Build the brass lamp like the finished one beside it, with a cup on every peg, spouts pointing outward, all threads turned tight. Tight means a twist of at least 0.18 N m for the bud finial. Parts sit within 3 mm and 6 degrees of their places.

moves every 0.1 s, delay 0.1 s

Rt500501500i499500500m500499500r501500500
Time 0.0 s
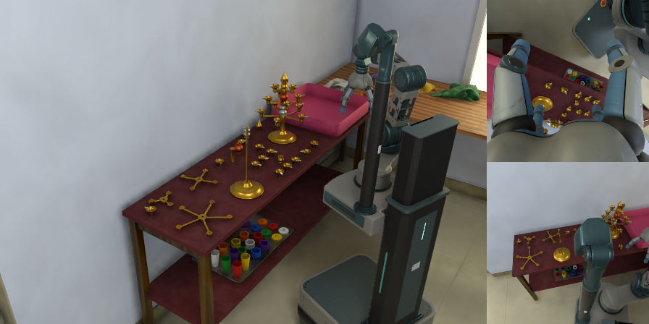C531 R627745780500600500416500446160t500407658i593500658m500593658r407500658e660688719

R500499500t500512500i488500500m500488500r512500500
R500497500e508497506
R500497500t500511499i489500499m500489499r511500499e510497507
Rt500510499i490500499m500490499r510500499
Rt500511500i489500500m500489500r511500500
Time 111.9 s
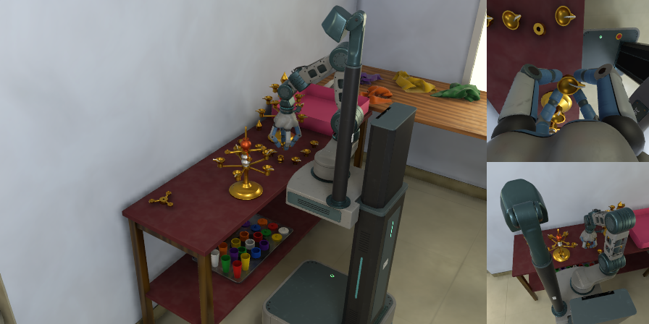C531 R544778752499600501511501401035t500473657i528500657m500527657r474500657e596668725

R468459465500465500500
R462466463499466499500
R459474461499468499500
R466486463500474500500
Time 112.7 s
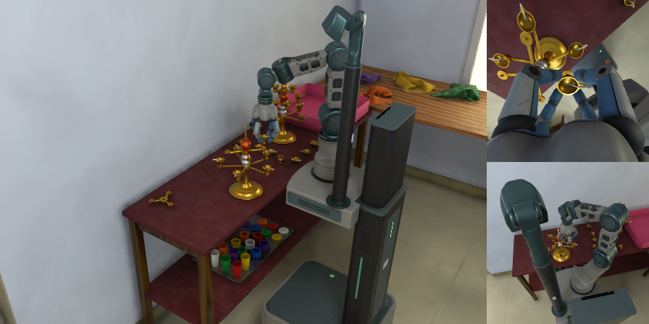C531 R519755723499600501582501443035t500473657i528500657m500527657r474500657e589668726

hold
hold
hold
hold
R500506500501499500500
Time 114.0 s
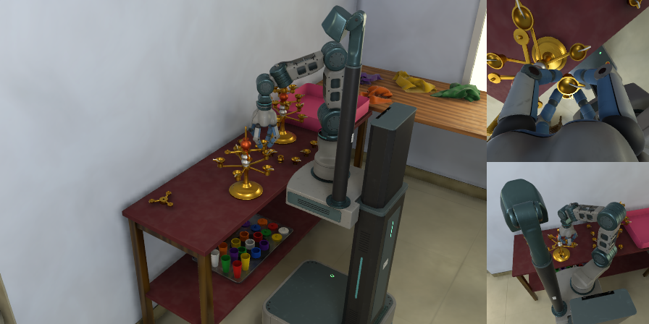C531 R519761724500600501583501445035t500473657i528500657m500527657r474500657e586668726

hold
Rt500505498i490500496m501491496r510500496
Rt500502499i497500499m500497499r503500499
Rt500499500i501500500m500501500r499500500
Rt500497500i503500500m500503500r497500500
Rt500497500i503500500m500503500r497500500
hold
Rm500502500r497500500
Rt500498500i501500500r497500500
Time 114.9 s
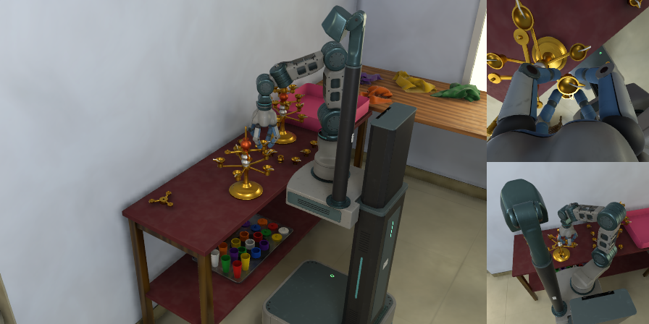C531 R519761724500600501583501445043t500469657i532500657m500531657r470500657e586668725

hold
R500499500i501500500m500501500
R500497500
R500485500
R501473501
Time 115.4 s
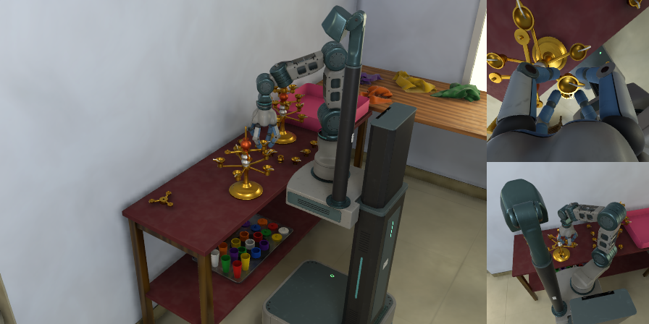C531 R519759724500600501583501445046t500468657i532500657m500532657r467500658e586668726

R503470509500502500500
R507477519500505500500
R514496531500509500500
R521515540500512500500
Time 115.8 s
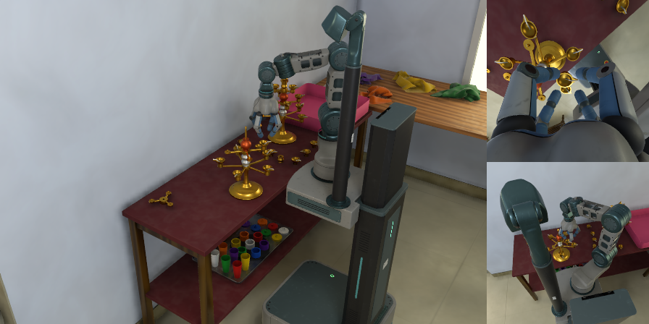C531 R521749729499600501581501441046t500467657i533500657m500532657r467500658e591668726

R526529543500516500500
R528536542500518500500
R528539539500520500500
R528541537500521500500
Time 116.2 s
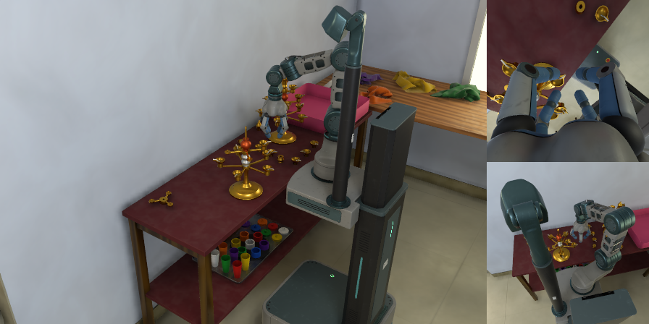C531 R533762747500600500564500423046t500467657i533500657m500532657r467500658e595668725

R529542535500521500500
R530543534501521500500
R530544532501521500500
R530545531501520500500e489511523
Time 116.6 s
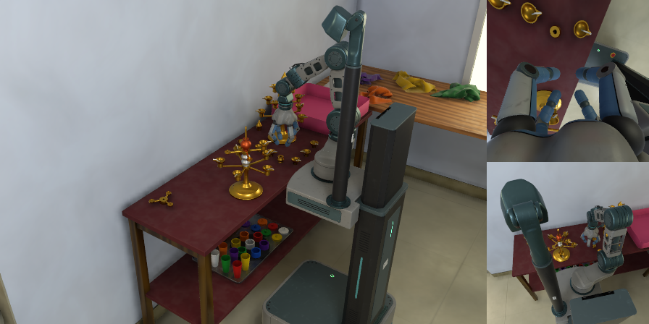C531 R544777760500600500541500409046t500467657i533500657m500532657r467500658e591668729

R530546531501518501500
R529545529501517501500
R521540526501513500500
R514533521501509500500
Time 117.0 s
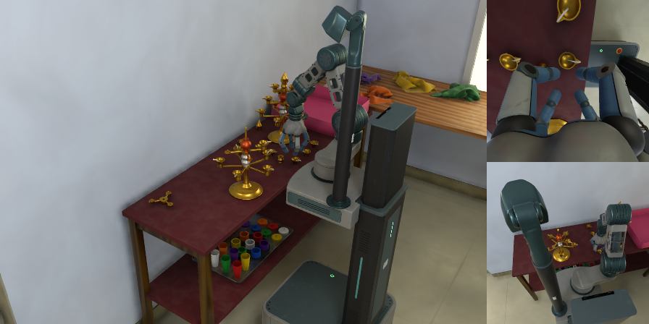C531 R558799774500600499512499401046t500467657i533500657m500532657r467500658e587674741

R507519511501505500500
R502507504
hold
hold
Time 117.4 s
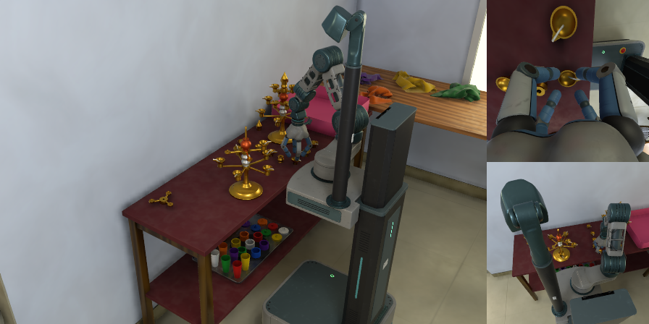C531 R561806778500600500506500400046t500467657i533500657m500532657r467500658e584679749

hold
R500507500
R500515500500499500500
R500516501
R500512500t500504500i495500500m500496500r505500500
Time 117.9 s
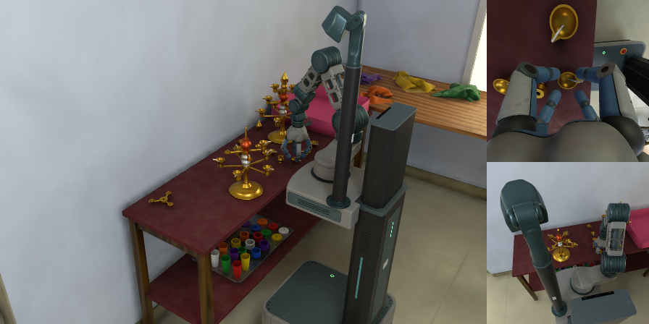C531 R561809778500600500507500400046t500467657i533500657m500532657r467500658e582681750

R500507500
R499503500m500496500r505500500
R499501500t500504500i495500500m500496500r505500500
Ri501500500m500501500r501500500
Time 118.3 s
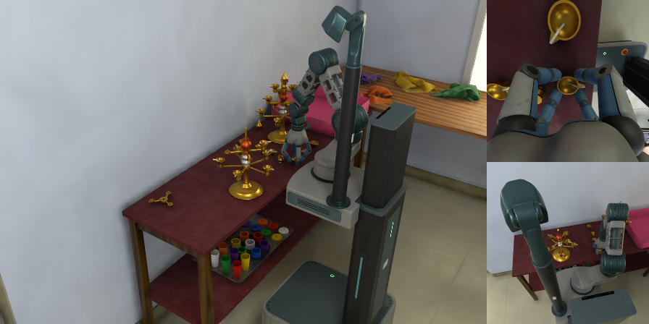C531 R560813778500600500507500400039t500471657i529500657m500529657r471500658e580683753

Rt500500499i498500499m500498499r503500499
Rt500502499i493500497m500493497r508500497
R500498500t500505498i487500495m500487495r513500495
R499487500t500505499i490500497m500490497r510500496
R495474501500501500500
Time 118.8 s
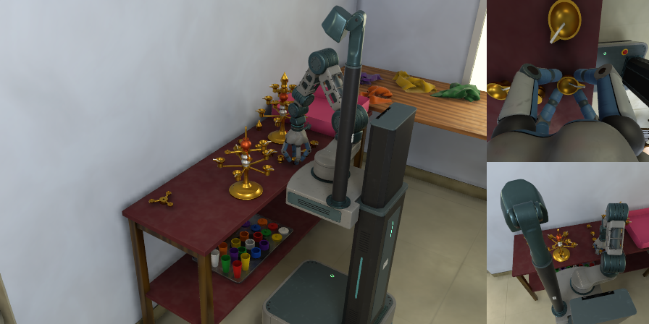C531 R560813778500600500507500400037t500472657i528500657m500528657r472500658e580683753

R479466503500503500500t500504498
R462464505499507500500t500505497i489500495m500490496r511500495
R451464504499515500500t500506498i488500495m500489496r512500495
R448465502500522500500t500506498i487500495m500488495r513500495
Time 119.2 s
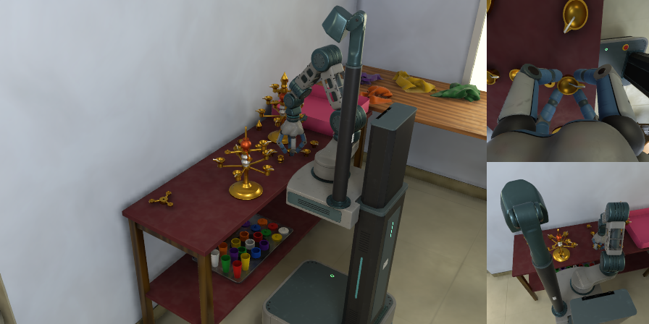C531 R552799779500600500502500400036t500473656i528500657m500528657r473500657e581677747

R447466498500526500500i487500495
R447468496500528500500
R447469493500531500500m500488495
R449470490500532500500
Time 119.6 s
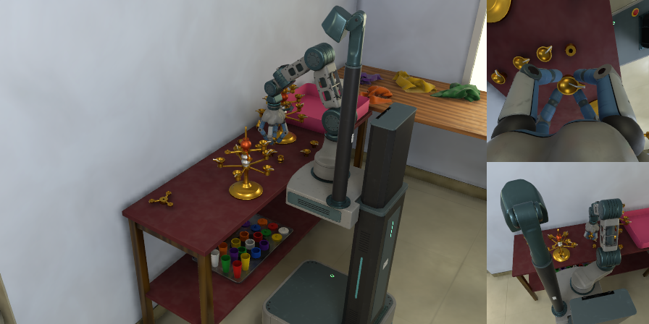C531 R533786779500600500471500404036t500473656i527500657m500528657r473500657e573674743

R450470487499533500500e479502496
R451471484499534500500
R453473480500534500500
R453474475500534500500
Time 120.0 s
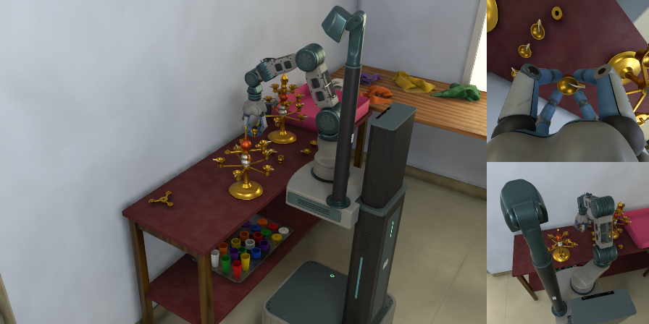C531 R508772774500600500426500433036t500473656i527500657m500528657r473500657e564675741

R455475471500535500500
R459476466500535500500
R464479460500534501500
R468481454500533501500
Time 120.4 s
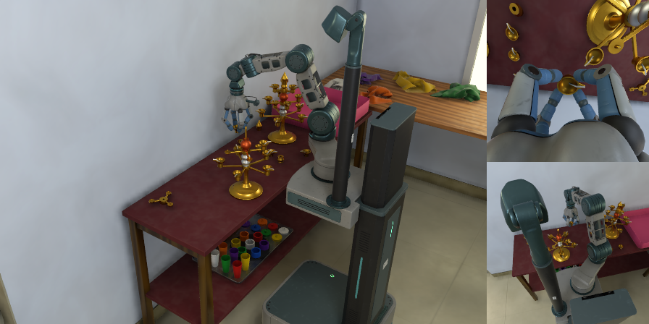C531 R489761762500600500403500477036t500473656i527500657m500528657r473500657e553674736

R476484449500532500500
R483488444499531500500
R494493440499529500500
R503497440500527500500
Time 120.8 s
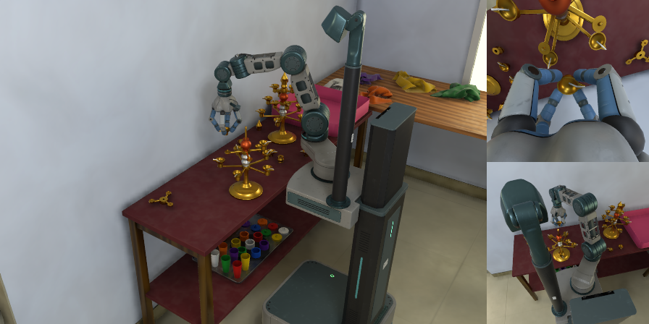C531 R478755744500600501402500518036t500473656i527500657m500528657r473500657e547672728

R510500447500522500500
R512503457499516500500
R509502476499509500500
R504501492
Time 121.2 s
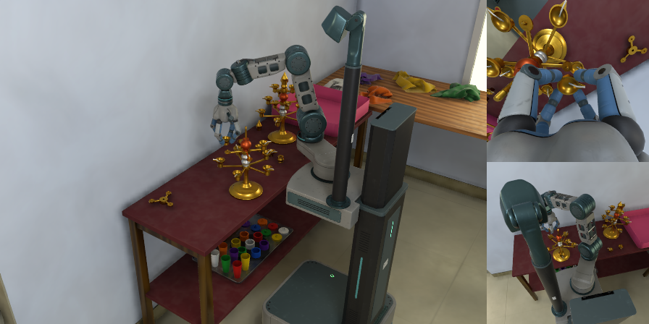C531 R480754718500600501416499554036t500473656i527500657m500528657r473500657e550670721

R500500500499501500500
hold
hold
hold
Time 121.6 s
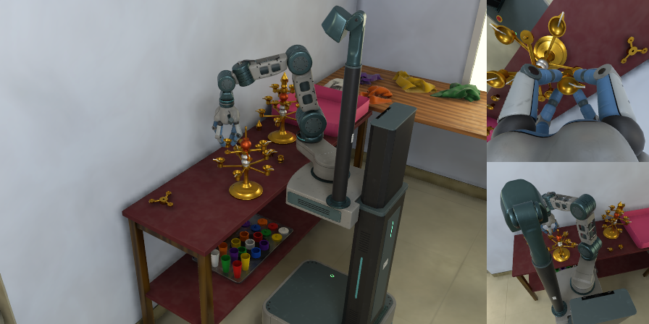C531 R481754716500600500418500557036t500473656i527500657m500528657r473500657e551670721

hold
R500506500
R499511500
R499511500
R500508500
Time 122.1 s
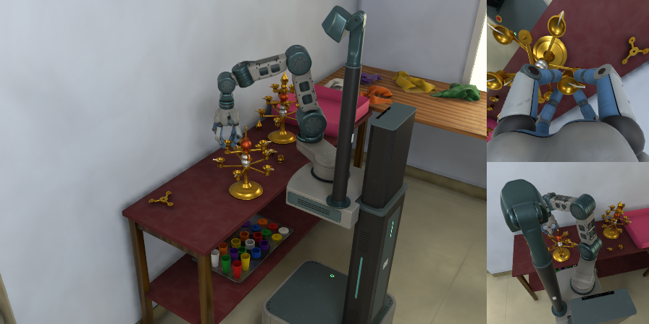C531 R481757716500600500418500557036t500473656i527500657m500528657r473500657e550670721

R501507500
R501507500
hold
R501501500
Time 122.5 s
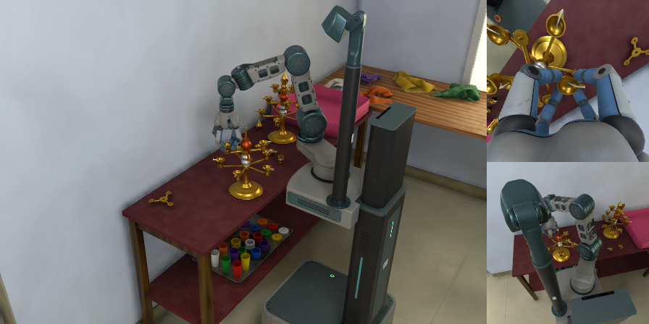C531 R481760716500600500418500557036t500473656i527500657m500528657r473500657e549670721

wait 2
Rt500504498i490500496m500491496r510500496
Rt500501500i497500499m500497499r503500499
Rt500499500i501500500m500501500r499500500
Rt500497500i503500500m500503500r497500500
Rt500497500i503500500m500503500r497500500
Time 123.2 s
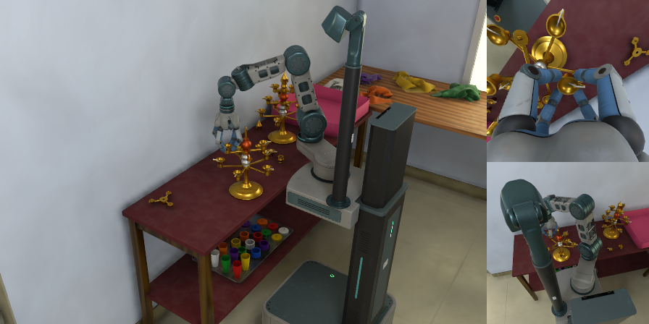C531 R481760716500600500418500557038t500472657i529500658m500529657r472500658e549670721

hold
Ri502500500r497500500
Rt500499500m500501500
Rt500498501m500501500
Ri501500500m500501500
R500497500
R500486501
